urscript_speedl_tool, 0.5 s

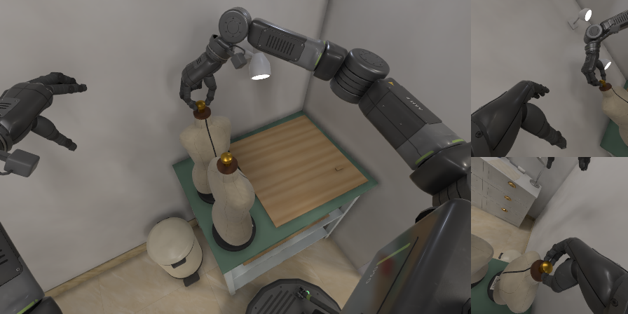R -113 455 539, -4 100 1, -97 -4 -25, 21, tips 14 29 123, 24 66 125, 6 65 125, -10 40 62, -21 39 56. L -326 323 353, 9 82 57, -13 57 -81, 96, tips 15 12 123, 21 -106 124, 4 -106 125, -13 -107 122, -28 -104 102. Base. Camera 1640, -3 80 60, 100 3 0

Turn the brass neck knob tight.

speedl(in_tool([0.002, -0.002, 0.001, 0.04, -0.07, 1.68]), a=5) # right
rq_move(241) # right
set_thumb([0.000, -0.008, 0.003]) # right
set_index([0.001, 0.002, 0.000]) # right
set_middle([0.001, 0.000, 0.000]) # right
set_ring([0.000, 0.001, -0.005]) # right
set_little([-0.001, 0.002, -0.008]) # right
speedl(in_tool([0.000, 0.000, 0.000, 0.00, 0.00, 0.00]), a=5) # left
rq_move(0) # left
set_thumb([0.000, 0.000, 0.000]) # left
set_index([0.000, 0.000, 0.000]) # left
set_middle([0.000, 0.000, 0.000]) # left
set_ring([0.000, 0.000, 0.000]) # left
set_little([0.000, 0.000, 0.000]) # left
set_base([0.000, 0.000, 0.000])
